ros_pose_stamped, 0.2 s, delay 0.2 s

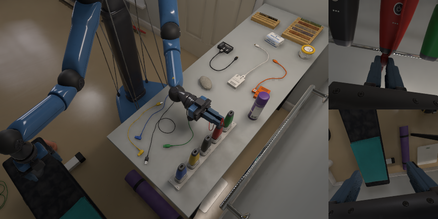R 374 -761 114, 0 0 -100, 0 100 0, 94. L 742 -184 156, 100 0 8, 0 100 0, 14. Camera 914 -629 900, -41 38 -83, 72 69 -4
right_pose: {position: {x: 0.3736, y: -0.7610, z: 0.1143}, orientation: {x: 0.000, y: 1.000, z: 0.000, w: 0.001}}
right_gripper: {position: 0.0940}
left_pose: {position: {x: 0.7420, y: -0.1838, z: 0.1563}, orientation: {x: -0.001, y: 0.680, z: -0.002, w: 0.734}}
left_gripper: {position: 0.0139}

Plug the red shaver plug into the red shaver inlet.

right_pose: {position: {x: 0.3752, y: -0.7612, z: 0.1138}, orientation: {x: 0.000, y: 1.000, z: 0.000, w: 0.000}}
left_pose: {position: {x: 0.7411, y: -0.1818, z: 0.1509}, orientation: {x: 0.000, y: 0.686, z: 0.002, w: 0.727}}
left_gripper: {position: 0.0000}
